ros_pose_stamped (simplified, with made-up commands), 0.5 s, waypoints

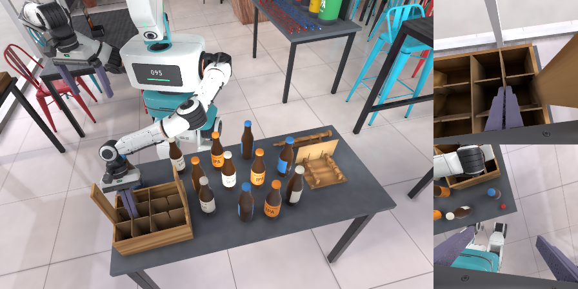R 334 -166 453, 0 0 -100, 0 -100 0, 128. L 601 6 111, 40 20 -89, 44 -90 -1, 2. Base. Camera 951 466 936, -66 -20 -73, -22 97 -7
right_pose: {position: {x: 0.3337, y: -0.1659, z: 0.4530}, orientation: {x: -1.000, y: 0.000, z: 0.000, w: 0.001}}
right_gripper: {position: 0.1280}
left_pose: {position: {x: 0.6007, y: 0.0056, z: 0.1107}, orientation: {x: -0.948, y: -0.219, z: -0.223, w: 0.056}}
left_gripper: {position: 0.0018}
base: {forward: 0.0000, left: 0.0000, turn_left: 0.000}

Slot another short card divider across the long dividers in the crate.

right_pose: {position: {x: 0.3335, y: -0.1659, z: 0.4530}, orientation: {x: -1.000, y: 0.000, z: 0.000, w: 0.001}}
left_pose: {position: {x: 0.5999, y: 0.0058, z: 0.1026}, orientation: {x: -0.948, y: -0.219, z: -0.224, w: 0.055}}
left_gripper: {position: 0.0198}
